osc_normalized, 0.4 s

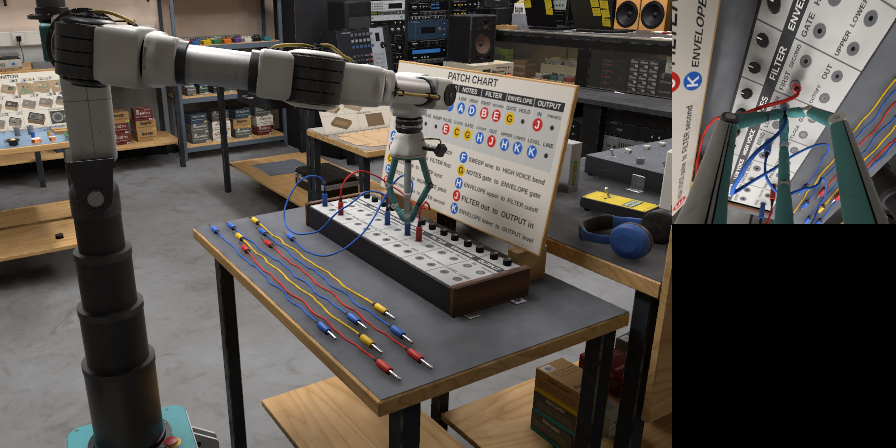R 667 -156 101, 0 1 -100, -100 0 0, 3, tips 0 -7 199, 9 5 199, -6 4 199. Base. Camera -19 -1448 607, 34 88 -34, 93 -37 -2

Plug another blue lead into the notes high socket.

[0.005, -0.001, 0.018, 0.000, 0.000, 0.000, 1.00, 0.000, -0.022, 0.009, 0.034, 0.016, 0.011, -0.029, 0.015, 0.009, 0.000, 0.000, 0.000]
